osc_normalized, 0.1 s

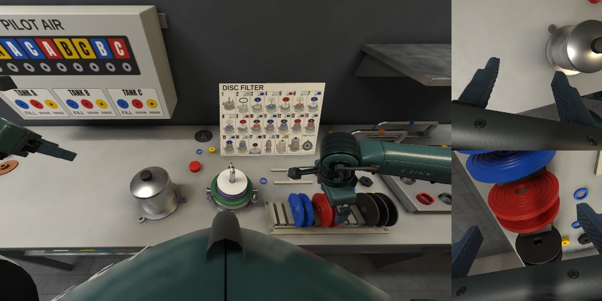R 329 -292 128, 1 -35 -94, 100 0 1, 108. L 379 398 271, 38 -18 -91, -42 -91 0, 61. Base. Head 0 47. Camera 109 0 560, 68 0 -73, 0 -100 0

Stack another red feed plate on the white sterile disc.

[0.002, 0.000, -0.098, 0.000, 0.000, 0.000, -0.97, 0.000, 0.000, 0.000, 0.000, 0.000, 0.000, -0.10, 0.000, 0.000, 0.000, 0.000, 0.000]
